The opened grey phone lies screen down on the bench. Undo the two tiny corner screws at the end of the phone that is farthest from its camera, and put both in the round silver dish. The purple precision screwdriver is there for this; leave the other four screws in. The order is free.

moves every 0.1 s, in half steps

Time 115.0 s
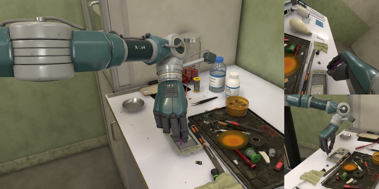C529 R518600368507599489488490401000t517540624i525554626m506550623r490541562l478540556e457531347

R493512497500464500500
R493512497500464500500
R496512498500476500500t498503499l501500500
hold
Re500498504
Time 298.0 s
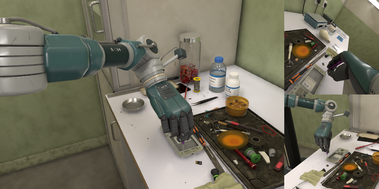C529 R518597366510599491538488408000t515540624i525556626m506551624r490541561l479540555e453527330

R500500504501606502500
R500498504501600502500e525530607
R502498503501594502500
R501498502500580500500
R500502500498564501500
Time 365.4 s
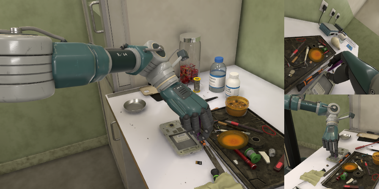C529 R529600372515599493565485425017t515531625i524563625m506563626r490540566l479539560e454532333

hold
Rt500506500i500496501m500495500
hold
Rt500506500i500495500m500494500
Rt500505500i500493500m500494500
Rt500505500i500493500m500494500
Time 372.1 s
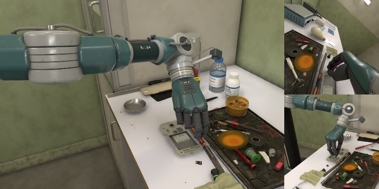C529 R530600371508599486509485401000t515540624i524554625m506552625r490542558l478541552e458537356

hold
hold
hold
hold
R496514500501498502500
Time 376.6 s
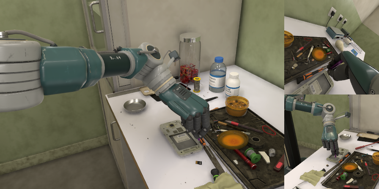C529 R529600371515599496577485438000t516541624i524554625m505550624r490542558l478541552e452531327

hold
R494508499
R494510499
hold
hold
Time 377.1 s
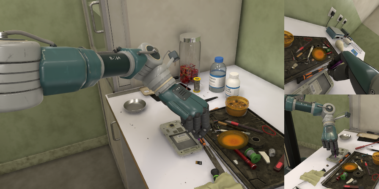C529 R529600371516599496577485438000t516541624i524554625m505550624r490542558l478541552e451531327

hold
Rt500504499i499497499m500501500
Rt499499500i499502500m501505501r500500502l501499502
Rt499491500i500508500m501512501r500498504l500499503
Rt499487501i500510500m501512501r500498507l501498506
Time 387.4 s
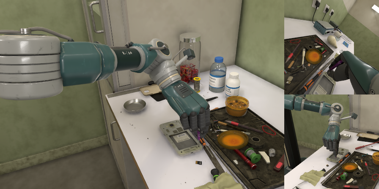C529 R530600371516598490555483418000t516538624i516557625m507544565r490542558l479541553e455533337

R497502499500482500500t501512496m500500497r500501498l500501498e494492483
R496504498500474500500m500501498r500501498
R494504499498468501500
R494504499498468501500
R497504499500470500500
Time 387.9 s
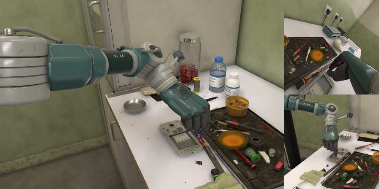C529 R530600371517598494572483433000t516538624i516557626m507545563r490543556l478542551e453531330

R497504499500474500500
R497504499500482500500
hold
hold
hold
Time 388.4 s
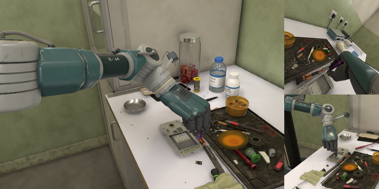C529 R530600371518598496579483441000t516538624i516557626m507545563r490543556l478542551e451531326

hold
R496504500500496500500t500513495i502487495
R494506499500492500500t500515495i502486495
R496506498500482500500
R496508498498474501500
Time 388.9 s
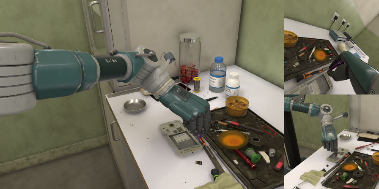C529 R530600371519598498584483448000t516539624i516557626m507545563r490543556l478542551e450531324

R496508498498468501500e484494470
R496508498498468501500
R496508498500468500500
R496508498500470500500
R496508498500478500500
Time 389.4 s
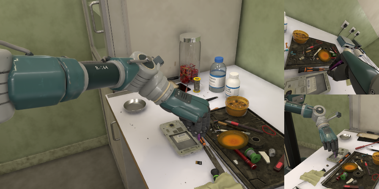C529 R529600371519598502594483471000t516539624i516557626m507545563r490543556l478542551e446530317

R497508499498488501500
hold
hold
R496508498500494500500
R496508498500488500500
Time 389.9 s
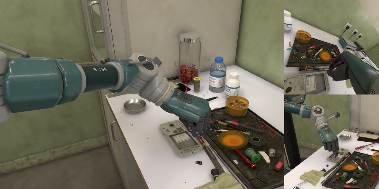C529 R529600371519598503596482477000t516539624i516557626m507545563r490543556l478542551e445530315

R496508498500480500500
R496508498499474503500
R496508498499470503500
R496508498498470501500
R496508498500474500500
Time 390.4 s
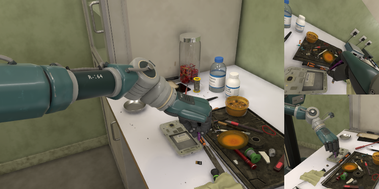C529 R529600371517598507599483499000t516539624i516557626m507545563r490543556l478542551e442530311

R497508499500482500500
R497508499500490500500e499498498
hold
hold
hold
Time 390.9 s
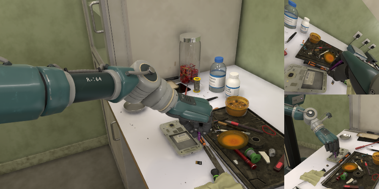C529 R529600371517598508598482505000t516539624i516557626m507545563r490543556l478542551e441530309

Rt499514494i503485494
hold
hold
R496508500498492501500
R494508499498484501500
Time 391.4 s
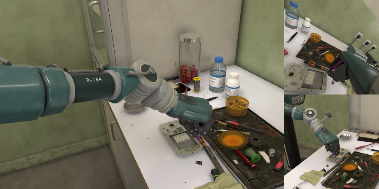C529 R529600371517598508598483509000t515539624i517557626m507545563r490543556l478542551e441530309

R496508498499470503500
R496508498499458503500
R498508497498454501500
R498506497498456501500
R498506497498458501500
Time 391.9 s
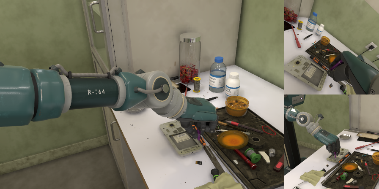C529 R529600371512598513590484541000t515539624i517557625m507545563r490543556l478542551e440528307

R498506497500458500500
R498506497500458500500
R496506498500462500500
R496506500500470500500t501514495e502544503
R496506500500482500500
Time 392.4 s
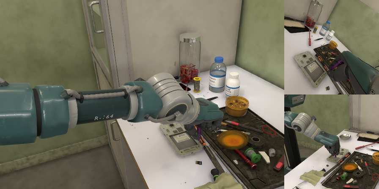C529 R529600370508598516573483566000t515539624i517557625m507545563r490543556l478542551e440535307

hold
hold
hold
R497506499498488501500t502515495i501486495
R497506499498474501500t502512496i501488496
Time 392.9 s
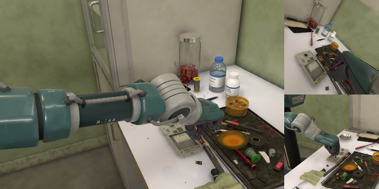C529 R529600370507598517569483571000t515539624i516557626m507545563r490543556l478542551e440537307

R500506500498458501500t502511497i501489497
R500506500498446501500t502510497i502490497
R498506501498438501500t501509497
R498506501500438500500i502491497
R497506502500446500500t500508498i501491497
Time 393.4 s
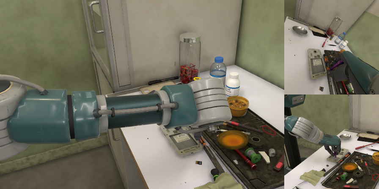C529 R530600370499598518530483594000t516538624i517557626m507545563r490543556l478542551e447543319

R496506500500458500500i501492497
R494506501498474501500
Rt500508497i501493497
Rm500500501
Rr500500501l500500501
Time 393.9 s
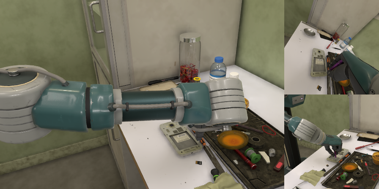C529 R530600370496598517515483597000t516538624i516557625m507545563r490543556l478542551e452545329

hold
hold
R496510500
hold
hold
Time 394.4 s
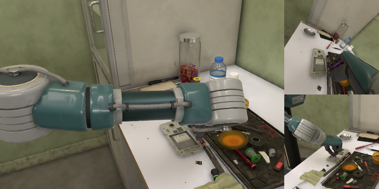C529 R530600370496598517515483597000t516538624i516557625m507545564r490543557l478542552e452545330

R494510501
Rt500505498i500494498
Rt500502500i500498500
Rt500499500i500501500
Ri500501500
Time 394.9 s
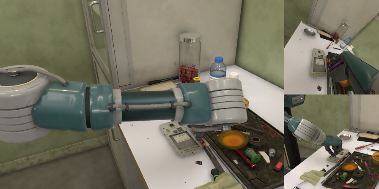C529 R530600370496598517515483597000t515537625i516559626m507545564r490543557l478542552e452545330

Rt500498500i500502500
Rt500498500i500503500
Rt500493500i499506500m500499502r500499501l500499501
Rt500493500m500498504r500498504l500498503
Rm500499505r500499504l500500503
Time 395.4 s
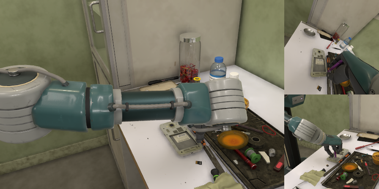C529 R530600370496598517515483597009t515530624i515565626m507543567r490541560l478540554e452545330

Rm500498507l501499504
Rm499501509r500500502l501499504
Rm499502508r500500502
Rm499502506r500500502l500499502
Rm500501504r500500502
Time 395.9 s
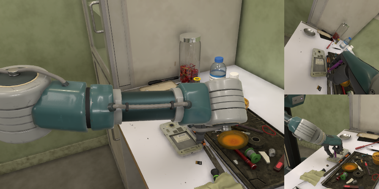C529 R530600370496598517515483597011t515529624i515565626m506544577r490541564l478539559e452545329

Rr500500502
hold
Rm500501500r500499501l501500501
Rm500501499r500499501
Rt500498500i500502500m500500497
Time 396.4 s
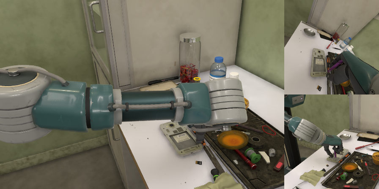C529 R530600370496598517515483597011t515529624i515565626m506545578r490540566l479539560e452545329

Rt500490502i500512502m500501508
Rt500476502i502525502m498514532
Rt500467499i505531499m497536544
Rt500471497i505527496m499555534
Rt500482497i506515497m501540515
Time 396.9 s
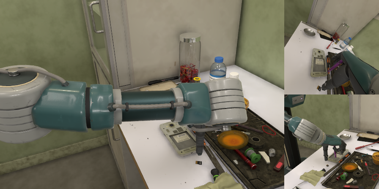C529 R530600370496598517515483597089t515492624i520603625m504590625r490540566l479539560e452545329

Ri504506498m503523501
Rm502511499
hold
hold
hold
